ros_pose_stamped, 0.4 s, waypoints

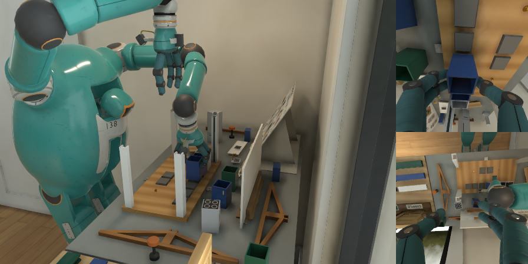R 409 -160 386, 0 0 -100, 0 100 0, 61, tips 0 -40 146, 12 39 147, -12 39 147. L 413 32 77, 0 34 -94, -100 -1 -1, 43, tips 0 30 145, 12 -30 146, -12 -30 146. Base. Camera 759 -970 584, -29 89 -35, 95 31 -1
right_pose: {position: {x: 0.4092, y: -0.1603, z: 0.3859}, orientation: {x: 0.000, y: -1.000, z: 0.000, w: 0.000}}
right_gripper: {position: 0.0612}
right_thumb: {thumb_x: 0.0000, thumb_y: -0.0398, thumb_z: 0.1458}
right_index: {index_x: 0.0115, index_y: 0.0385, index_z: 0.1467}
right_middle: {middle_x: -0.0115, middle_y: 0.0385, middle_z: 0.1467}
left_pose: {position: {x: 0.4127, y: 0.0324, z: 0.0766}, orientation: {x: -0.701, y: 0.693, z: 0.120, w: 0.122}}
left_gripper: {position: 0.0427}
left_thumb: {thumb_x: 0.0000, thumb_y: 0.0299, thumb_z: 0.1445}
left_index: {index_x: 0.0115, index_y: -0.0298, index_z: 0.1462}
left_middle: {middle_x: -0.0115, middle_y: -0.0300, middle_z: 0.1459}
base: {forward: 0.0000, left: 0.0000, turn_left: 0.000}

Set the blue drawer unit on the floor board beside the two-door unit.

right_pose: {position: {x: 0.4092, y: -0.1603, z: 0.3859}, orientation: {x: -0.001, y: -1.000, z: 0.000, w: 0.000}}
right_gripper: {position: 0.0618}
right_thumb: {thumb_x: 0.0000, thumb_y: -0.0401, thumb_z: 0.1458}
right_index: {index_x: 0.0115, index_y: 0.0391, index_z: 0.1468}
right_middle: {middle_x: -0.0115, middle_y: 0.0391, middle_z: 0.1468}
left_pose: {position: {x: 0.4126, y: 0.0323, z: 0.0650}, orientation: {x: -0.701, y: 0.692, z: 0.120, w: 0.122}}
left_gripper: {position: 0.0278}
left_thumb: {thumb_x: 0.0000, thumb_y: 0.0156, thumb_z: 0.1405}
left_index: {index_x: 0.0115, index_y: -0.0172, index_z: 0.1433}
left_middle: {middle_x: -0.0115, middle_y: -0.0175, middle_z: 0.1430}
base: {forward: 0.0001, left: 0.0002, turn_left: 0.000}
